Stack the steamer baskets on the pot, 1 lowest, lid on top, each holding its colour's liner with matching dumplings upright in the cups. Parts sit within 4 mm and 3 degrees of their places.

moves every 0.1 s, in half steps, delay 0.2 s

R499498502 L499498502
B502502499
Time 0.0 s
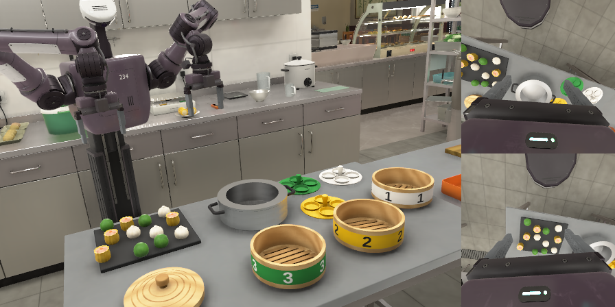C519 R397577526500600500579500561110e322499527 L473572564500600500579500561110e473494640

B507507496
R499500502 B515514492
B523520488
B530526485
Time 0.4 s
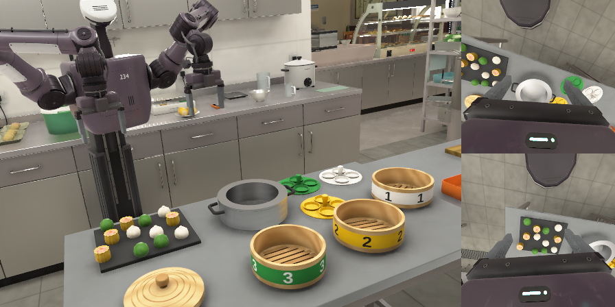C519 R398577525500600500580500560110e325499527 L475572562500600500580500560110e477494638

L506504502 B535531482
B540536479
B544539477
B546541476
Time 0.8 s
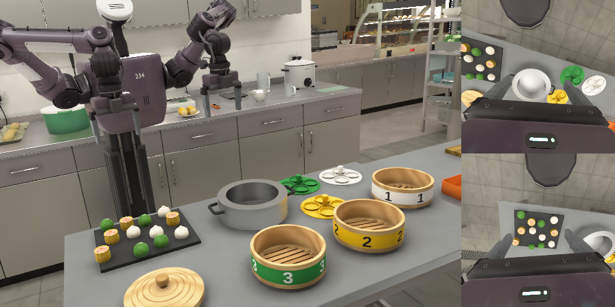C519 R412578520500600500583500556110e335499526 L490573554500600500582500557110e491494631

B548542475
B549543475
B549542475
B547541475
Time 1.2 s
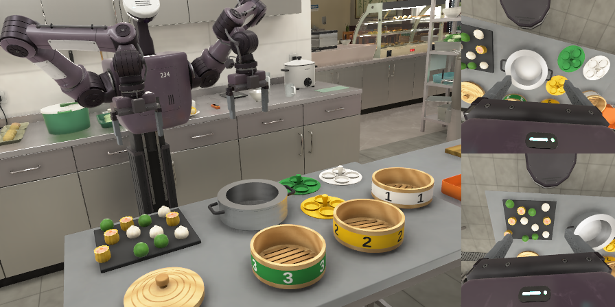C519 R430577511500600500587500550110e354499523 L511572539500600500587500550110e517494616

B543538477
B539535479
B534531482
B529526485
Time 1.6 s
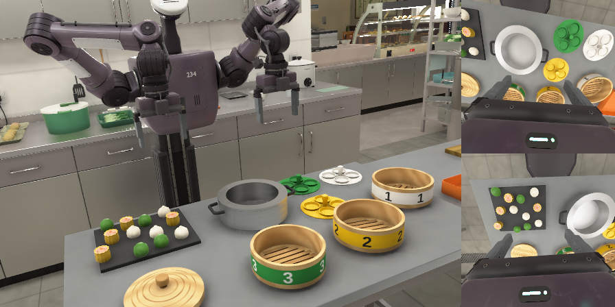C519 R448578501500600500590500543110e373499519 L531573523500600500590500544110e543494599

B522520489
B515514492
B508507495
hold
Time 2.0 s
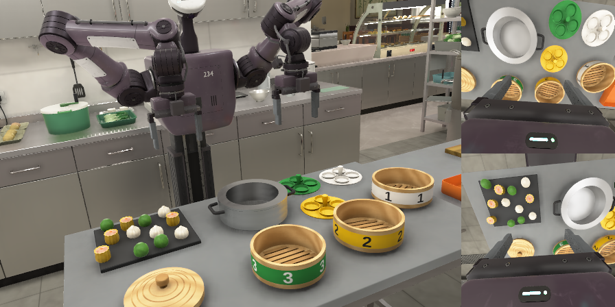C519 R459578494500600500592500539110e386499515 L542573512500600500592500539110e561494586

hold
hold
hold
hold
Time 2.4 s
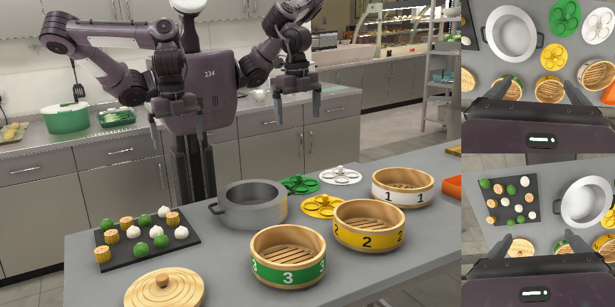C519 R458577495500600500592500539110e386499515 L541572512500600500592500539110e561494585

hold
hold
hold
hold
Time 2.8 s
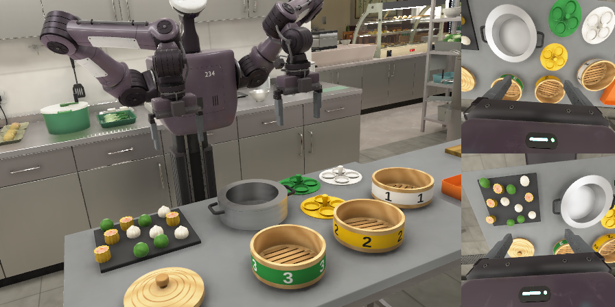C519 R459578494500600500592500539110e387499515 L542573512500600500592500539110e561494585

hold
R490514497500498500460e499500502 L511512506500502500460
R482530492500494500460e490506499 L524526510500506500460
R468542488500490500460e479518493 L539538517500510500460
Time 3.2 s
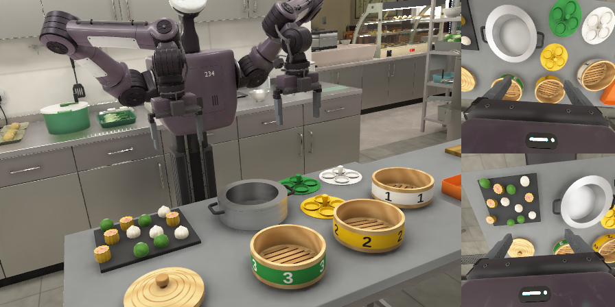C519 R458578494500600500592500539110e387499515 L542573512500600500592500539110e561494585

R455554482500488500500e471528491 L552546521500514500500
R448562477500486500500e468534490 L562554524500516500500
R443568475500484500460e465536491 L569558526500518500500
R439570474498484499464e464538495 L571560527498518499500e537538516
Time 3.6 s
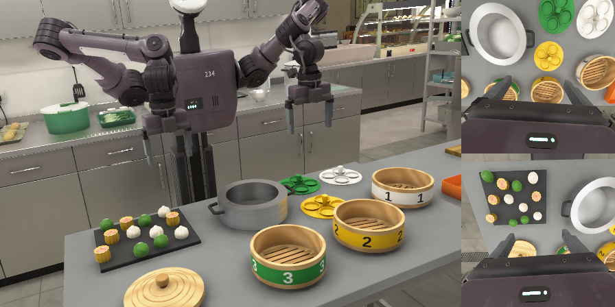C519 R449591489500600501588500548084e380505514 L554584516500600501596500529110e568499589

R439570474498484499500e466538495 L573560528498518499460e539546515
R439570474500482500500e468546494 L573558528500518500460e539550515
R441570475500482500500e467556492 L573558528501518498462e536552513
R447566477499486502500e469562492 L571560527501518498500e535554515
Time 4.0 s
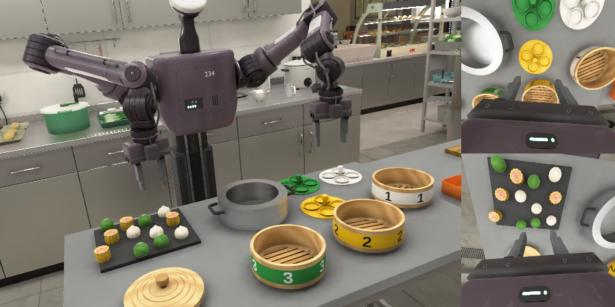C519 R437605484500600501582499557048e373512513 L568596521499600500599501517064e575505593

R454558479497488501500e475558494 L571560527500518500500e531556514
R463548484498490499500e482542498 L571560527500518500500e525554512
R473536491500492500500e490530499 L571560527499518497500e522552509
R487522496e497520495 L565556525499518497500e517546507
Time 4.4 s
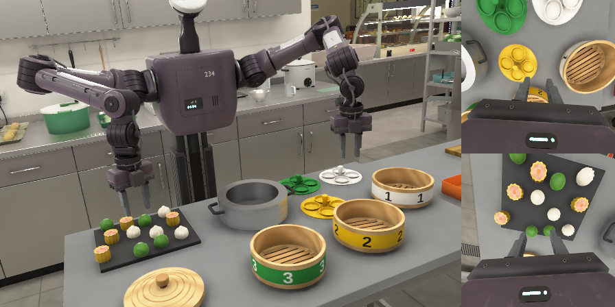C519 R425620478500600501574499567048e364527513 L587611527499600501600501501033e584521598

R494512498e502514494 L556550522500514500500e513540504
R497504501 L543540516500510500500e509532499
L530532512498508499500e506524496
L517520507498506499500e503518497
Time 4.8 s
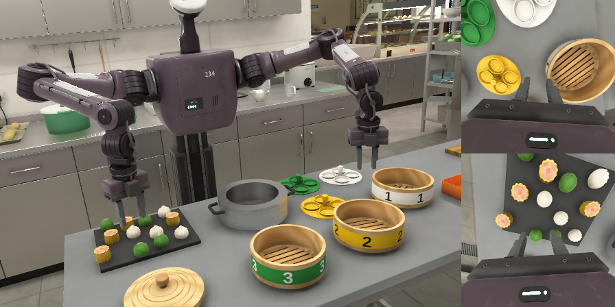C519 R423624478500600501573500568048e363530512 L600623531499600501599501490033e587530600

L507510504e502514494
L499504502
hold
hold
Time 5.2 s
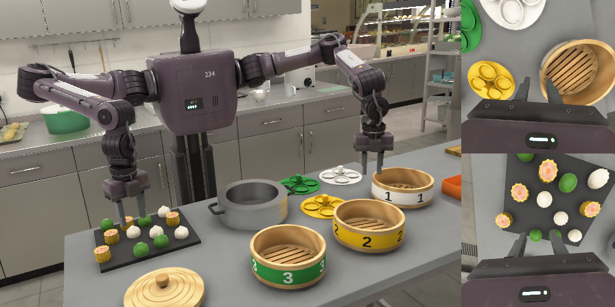C519 R423624478500600501573500568048e363530513 L602626532500600500599500487033e588533601

R497500501
hold
hold
L499498504
R497498503 L497496503
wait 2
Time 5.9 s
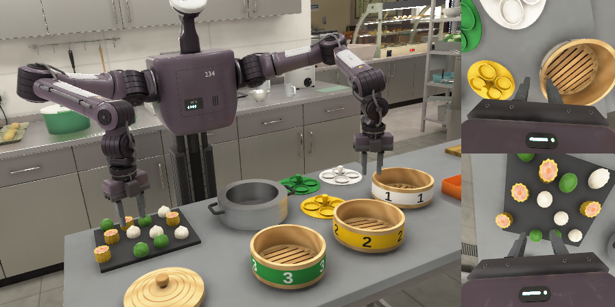C519 R423624478500600501573500568048e362531513 L602626532500600500599500487033e588533601

hold
L499516502
L501534503
L501538503e502526486
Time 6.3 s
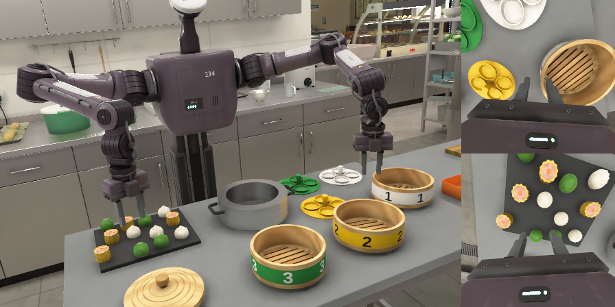C519 R423624478500600501573500568048e362531513 L602627532500600500599500487033e588533601

L500536500
R499498502 L497534501
L497526501
L499514502
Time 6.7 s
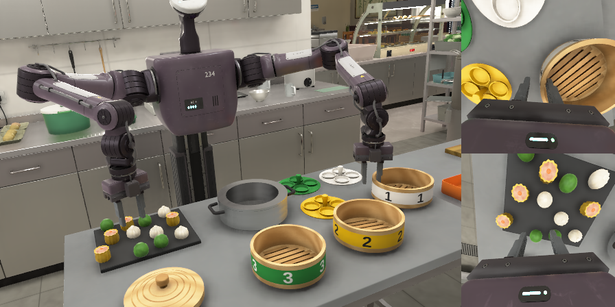C519 R423624478500600501573500568048e362531513 L602635532500600500599501487033e589537600

hold
hold
L497498503501500498467
hold
L497498501500500500500
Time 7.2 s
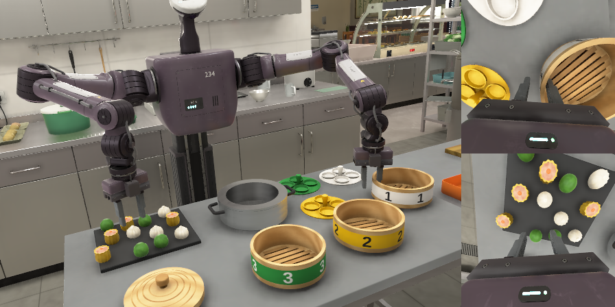C519 R423624478500600501573500568048e362531513 L602638532500600500599500487033e589538599

hold
hold
L499498502
L499496502
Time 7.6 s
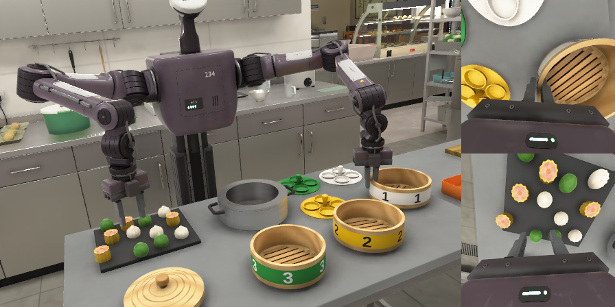C519 R423624478500600501573500568048e362531513 L602638532500600500599500487007e589538599

L497480501
L496462501
L487442502500504500500
L471430505500510500500
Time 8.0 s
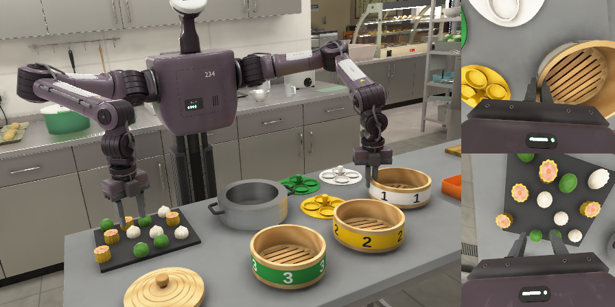C519 R423624478500600501573500568048e362531513 L602637532500600500599500487007e589538599

L450428505500516500500
L429436507500524500500
L413452508500530500500e496478505
L407466510501532498500
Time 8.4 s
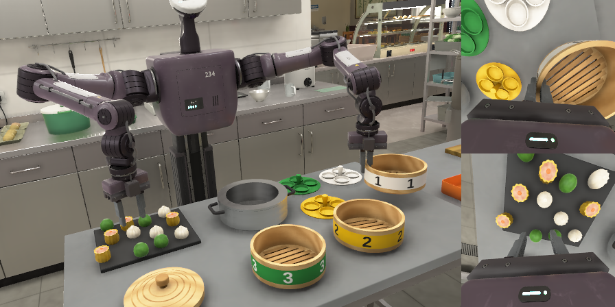C519 R423624478500600501573500568048e362531513 L596623532500600500598500480007e589534603

L402476511500532500500
L400486510502534501500
L399490508500534500500e490468474
L399492508499534502500e487464469
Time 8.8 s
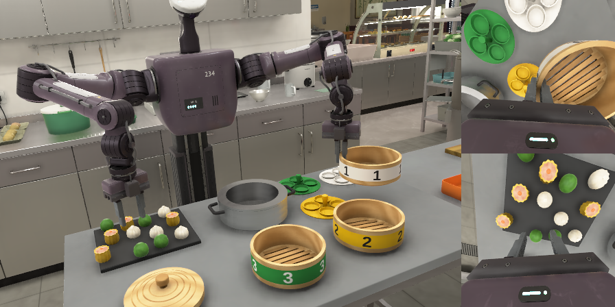C519 R423624478500600501573500568048e362530513 L573614535500600500589500454007e588530604

L400490510499534502500e486474464
L400492510500534500500
L400492510500534500500
L400492510500534500500
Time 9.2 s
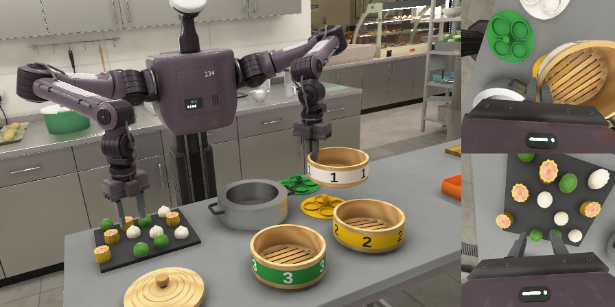C519 R423624478500600501573500568048e362530513 L553613536500600500576500435007e586525599

L401494508499534502500
L398494510499534502500e464476434
L400496510500534500500e459472430
L403500509500534500500e452482426
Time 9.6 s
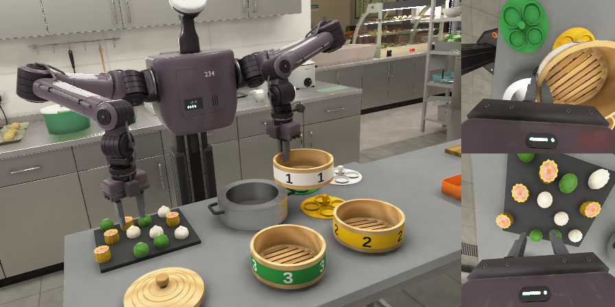C519 R423624478500600501573500568048e362530513 L528612538500600501553500415007e579519583

L409506509499530502500e451490430
L422512509499526502500
L443518507497520501500
L462524507497514501500
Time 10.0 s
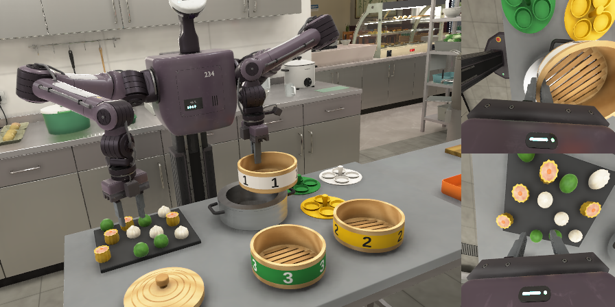C519 R422624477500600501573500568048e362530513 L507612540500600501531501405007e567516567

L480518504
L495512503500502500500
hold
hold
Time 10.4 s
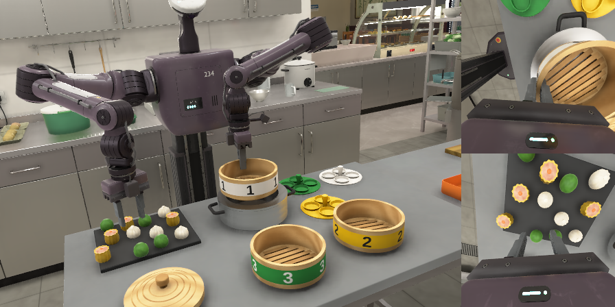C519 R422624478500600501573500568048e362530513 L499617541500600500522500402007e564517562

hold
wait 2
L503500503
hold
hold
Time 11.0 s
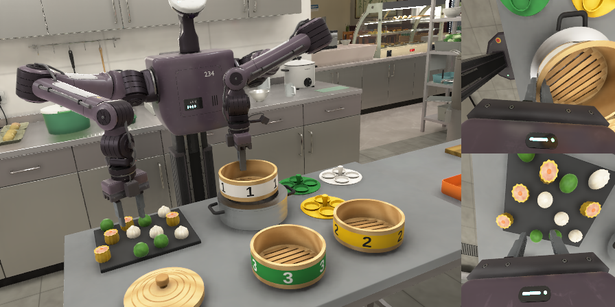C519 R422624478500600501573500568048e362530513 L499617541500600501522501402007e563518561

L501498503
L501498503498500499500
L501500503
L504512501
L504524501
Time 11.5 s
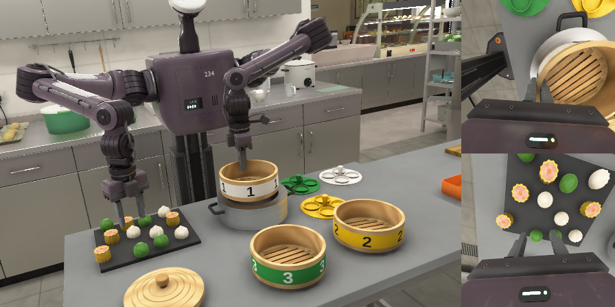C519 R422624478500600501573500568048e362530513 L500618541500600500522500402007e564518562

L502520501
L499512502499500502526
L497506503502502501500
hold
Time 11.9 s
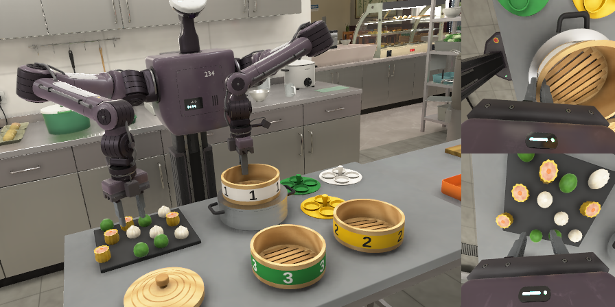C519 R423624478500600501573500568048e362530513 L501622540500600500523500403007e564520561

hold
hold
hold
hold
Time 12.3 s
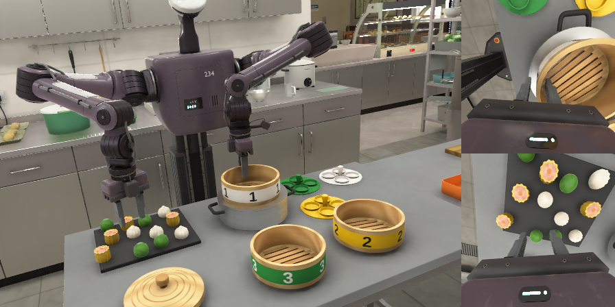C519 R422624478500600501573500568048e362530513 L500622540500600500522500402033e563521560

hold
L503482503500500500507
L508462502
L523448505e521468540
L541440509
